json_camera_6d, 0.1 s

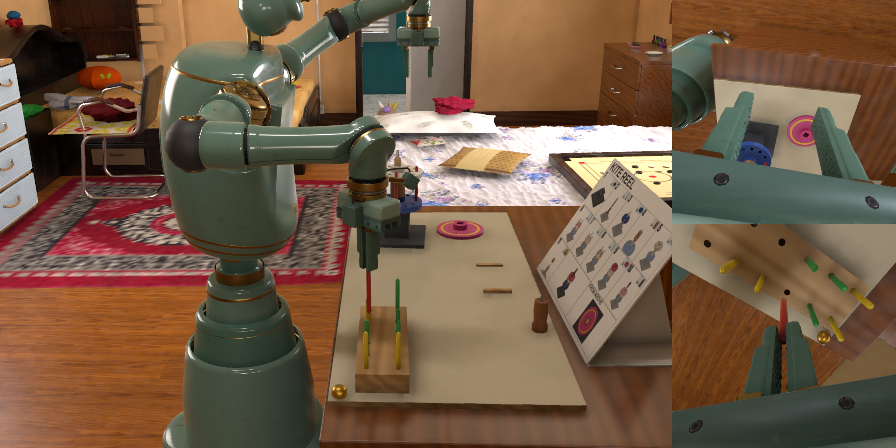R 56 65 1324, 3 94 34, 65 24 -72, 7. L 225 -414 2098, 3 94 35, 98 3 -18, 52. Base. Camera 730, -3 -94 -35
{"right": {"position": [0.056, 0.065, 1.324], "rotation": [0.755, -0.243, 0.608, 0.655, 0.243, -0.716], "gripper": 0.007}, "left": {"position": [0.225, -0.414, 2.098], "rotation": [0.179, -0.348, 0.920, 0.983, 0.034, -0.178], "gripper": 0.052}, "base": [0.000, 0.000, 0.000]}

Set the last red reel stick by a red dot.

{"right": {"position": [0.070, 0.026, 1.350], "rotation": [0.755, -0.242, 0.610, 0.656, 0.247, -0.713], "gripper": 0.000}, "left": {"position": [0.226, -0.414, 2.099], "rotation": [0.179, -0.347, 0.921, 0.983, 0.034, -0.178], "gripper": 0.052}, "base": [0.000, 0.000, 0.000]}
